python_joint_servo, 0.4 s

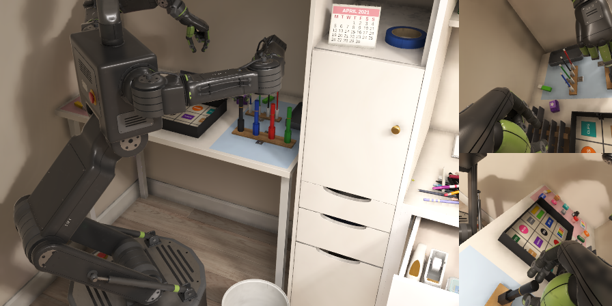R joints 92 15 -98 70 -48 76 99, 457 16 142, -1 0 -100, -64 77 1, 22, tips 15 29 124, 23 66 125, 6 65 125, -10 40 66, -22 39 60. L joints 91 75 -73 128 81 -73 35, 417 255 246, 0 0 -100, -94 33 0, 8, tips 15 -30 124, 15 -63 125, 6 -44 75, -10 -40 66, -22 -39 59. Torso joints 352. Base. Camera -402 -1419 1006, 41 73 -55, 87 -49 0
right.servo_j([1.608, 0.262, -1.712, 1.223, -0.840, 1.329, 1.720])
right.gripper.move(0.022)
right.move_thumb(0.015, 0.029, 0.124)
right.move_index(0.023, 0.066, 0.125)
right.move_middle(0.006, 0.065, 0.125)
right.move_ring(-0.010, 0.040, 0.066)
right.move_little(-0.022, 0.039, 0.060)
left.servo_j([1.590, 1.317, -1.276, 2.229, 1.408, -1.271, 0.608])
left.gripper.move(0.008)
left.move_thumb(0.015, -0.030, 0.124)
left.move_index(0.015, -0.063, 0.125)
left.move_middle(0.006, -0.044, 0.075)
left.move_ring(-0.010, -0.040, 0.066)
left.move_little(-0.022, -0.039, 0.059)
torso.move(0.352)
base.move(0.000, 0.000, 0.000)

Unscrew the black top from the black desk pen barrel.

right.servo_j([1.606, 0.256, -1.712, 1.217, -0.841, 1.334, 1.709])
right.gripper.move(0.012)
right.move_thumb(0.015, 0.034, 0.124)
right.move_index(0.024, 0.060, 0.125)
right.move_middle(0.006, 0.061, 0.125)
right.move_little(-0.021, 0.039, 0.059)
left.servo_j([1.591, 1.315, -1.276, 2.229, 1.407, -1.272, 0.609])
left.move_thumb(0.014, -0.031, 0.124)
left.move_middle(0.006, -0.044, 0.074)
left.move_ring(-0.010, -0.040, 0.065)
left.move_little(-0.021, -0.039, 0.059)
